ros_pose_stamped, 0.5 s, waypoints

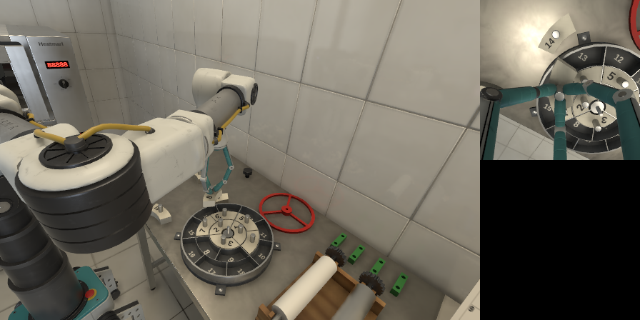R 396 -448 122, 0 0 -100, -15 -99 0, 9, tips 0 -11 199, 9 5 199, -9 5 199. Base. Camera 6 -819 543, 70 50 -51, 61 -79 7
pose: {position: {x: 0.3963, y: -0.4479, z: 0.1220}, orientation: {x: -0.997, y: 0.074, z: -0.002, w: 0.001}}
gripper: {position: 0.0089}
thumb: {thumb_x: 0.0000, thumb_y: -0.0114, thumb_z: 0.1989}
index: {index_x: 0.0093, index_y: 0.0054, index_z: 0.1989}
middle: {middle_x: -0.0089, middle_y: 0.0053, middle_z: 0.1992}
base: {forward: 0.0000, left: 0.0000, turn_left: 0.000}

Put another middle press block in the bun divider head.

pose: {position: {x: 0.3028, y: -0.5232, z: 0.1186}, orientation: {x: -0.917, y: -0.400, z: 0.002, w: -0.001}}
gripper: {position: 0.0000}
thumb: {thumb_x: 0.0000, thumb_y: -0.0011, thumb_z: 0.1954}
index: {index_x: -0.0028, index_y: -0.0023, index_z: 0.1939}
middle: {middle_x: 0.0033, middle_y: -0.0030, middle_z: 0.1939}
